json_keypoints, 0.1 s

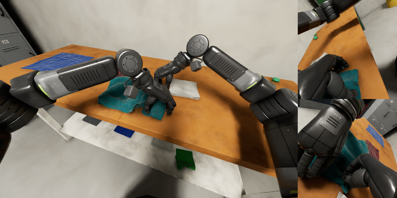R 571 -150 913, 0 0 -100, 28 96 0, 0, tips 16 41 125, 19 55 126, 4 50 126, -13 47 122, -27 49 110. L 456 -110 895, 0 0 -100, 17 99 0, 67, tips 15 -6 124, 21 -89 126, 4 -88 125, -13 -89 121, -27 -89 109. Head -10 30. Camera 204 -17 1213, 71 -15 -69, -16 -99 4
{"right": {"points": [570.7, -150.1, 1032.6, 567.8, -159.6, 912.5, 573.5, -140.4, 912.6], "thumb": [15.8, 41.0, 124.8], "index": [19.2, 54.8, 126.2], "middle": [4.3, 50.2, 125.6], "ring": [-12.6, 46.6, 121.8], "little": [-27.2, 48.8, 109.5]}, "left": {"points": [456.5, -110.6, 1014.9, 463.4, -67.1, 895.0, 449.0, -153.3, 894.8], "thumb": [15.3, -5.7, 124.2], "index": [21.4, -88.5, 125.7], "middle": [3.9, -87.7, 124.9], "ring": [-12.6, -88.8, 121.5], "little": [-27.3, -89.3, 109.2]}, "head": [-0.171, 0.519]}

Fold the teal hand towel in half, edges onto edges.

{"right": {"points": [570.8, -150.1, 1032.7, 567.8, -159.6, 912.7, 573.5, -140.4, 912.7], "thumb": [19.8, 74.7, 107.2], "index": [19.6, 34.3, 117.1], "middle": [4.8, 41.3, 120.8], "ring": [-12.6, 47.3, 121.8], "little": [-27.1, 49.2, 109.1]}, "left": {"points": [456.8, -110.3, 1013.7, 463.7, -67.6, 893.7, 449.2, -153.1, 893.7], "thumb": [14.1, -8.2, 124.3], "index": [21.3, -89.2, 125.0], "middle": [3.9, -87.8, 124.8], "ring": [-12.6, -88.8, 121.4], "little": [-27.5, -90.4, 109.2]}, "head": [-0.173, 0.519]}
